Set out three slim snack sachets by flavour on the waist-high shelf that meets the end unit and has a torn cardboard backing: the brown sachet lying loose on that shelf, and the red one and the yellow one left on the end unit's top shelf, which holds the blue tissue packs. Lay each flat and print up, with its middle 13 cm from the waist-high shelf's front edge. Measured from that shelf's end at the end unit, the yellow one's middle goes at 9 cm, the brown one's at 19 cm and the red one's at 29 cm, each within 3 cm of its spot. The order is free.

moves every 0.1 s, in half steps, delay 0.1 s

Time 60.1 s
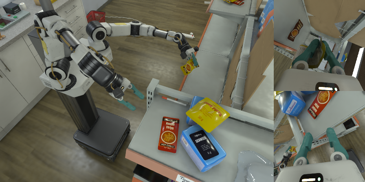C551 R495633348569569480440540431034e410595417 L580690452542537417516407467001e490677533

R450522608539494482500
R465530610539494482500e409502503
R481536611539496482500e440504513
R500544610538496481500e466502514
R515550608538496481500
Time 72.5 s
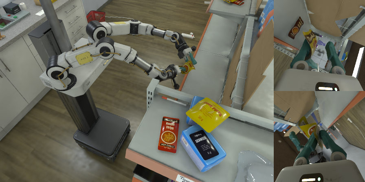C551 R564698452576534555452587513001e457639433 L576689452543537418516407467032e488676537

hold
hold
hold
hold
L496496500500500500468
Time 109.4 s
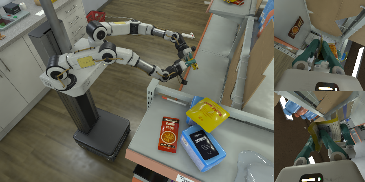C551 R575678449590490542492592537001e459645430 L576689452542537417517407467001e488676537

hold
hold
hold
hold
hold
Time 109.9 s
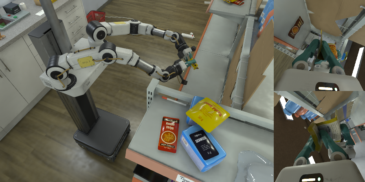C551 R575678449590490542492592537001e459645430 L576689452542537417517407467001e488676537

hold
hold
hold
hold
hold
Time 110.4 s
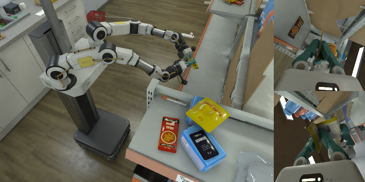C551 R575678449590490542492592537001e459645430 L576689452542537417517407467001e488676537

R498498499506506487500
R498498499511510479500
R497498498511510479500
R495496497507506485500
R484496492501500498500
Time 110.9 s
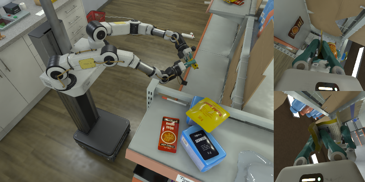C551 R575678448590479537504591542001e460649430 L576689452542537417517407467001e488676537

R471496487496496510500
R455500482492492516500
R446510481490490520500
R444526484490490520500
R449540492490490520500
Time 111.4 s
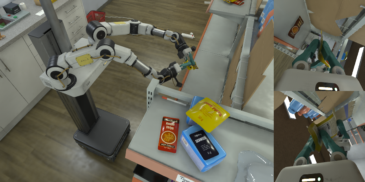C551 R567680445590489541494592538001e457639430 L575689452542537417517407467001e488676537

R460544501492492516500
R474542505494494510540
R485526505497498505540
R492510502499498502540
R494498501499500502540
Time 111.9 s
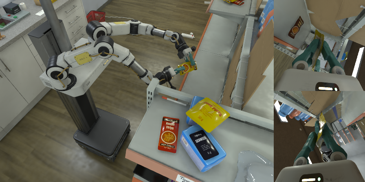C551 R560689445589500545484593533019e456636431 L576689452542537417517407467001e488676537

R496498500500500500518
R496498500500500500500
hold
hold
hold
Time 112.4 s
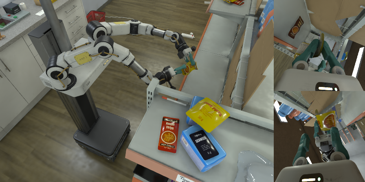C551 R560689446589500545483593533050e456635431 L576689452542537417517407467001e488676537

hold
hold
hold
hold
hold
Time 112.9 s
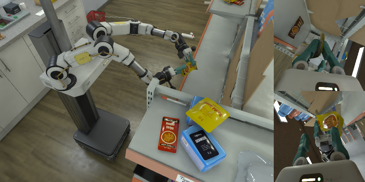C551 R560689446589500545483593533050e456635431 L576689452542537417517407467001e488676537

hold
hold
hold
hold
hold
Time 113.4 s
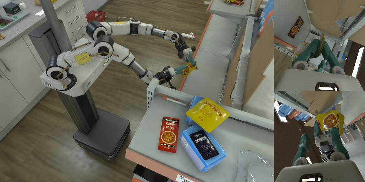C551 R560689446589500545483593533050e456635431 L576689452542537417517407467001e488676537

hold
hold
hold
hold
hold
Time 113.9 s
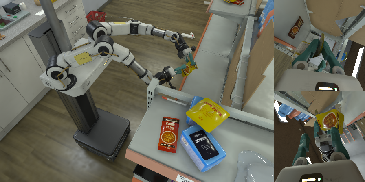C551 R560689446589500545483593533050e456635431 L576689452542537417517407467001e488676537

hold
hold
hold
hold
hold
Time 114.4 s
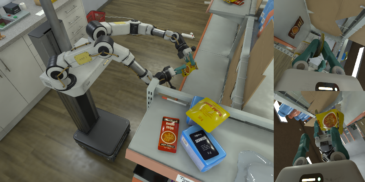C551 R560689446589500545483593533050e456635431 L576689452542537417517407467001e488676537

hold
hold
hold
hold
hold
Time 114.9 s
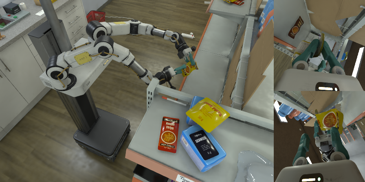C551 R560689446589500545483593533050e456635431 L576689452542537417517407467001e488676537

hold
hold
hold
hold
hold
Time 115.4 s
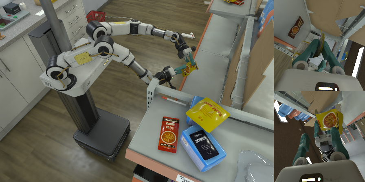C551 R560689446589500545483593533050e456635431 L576689452542537417517407467001e488676537

hold
hold
hold
hold
hold
hold
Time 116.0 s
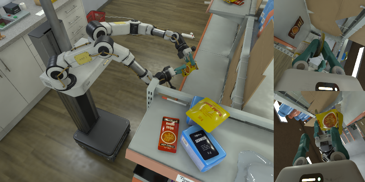C551 R560689446589500545483593533050e456635431 L576689452542537417517407467001e488676537

hold
hold
hold
hold
hold
hold
